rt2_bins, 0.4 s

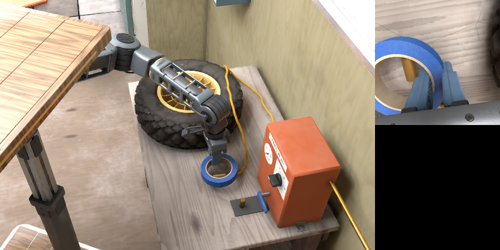R 571 -492 50, 2 -4 -100, 82 57 0, 19. Camera -337 -725 1165, 66 24 -72, 34 -94 0

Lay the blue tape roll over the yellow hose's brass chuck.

0 128 127 128 128 128 128 222
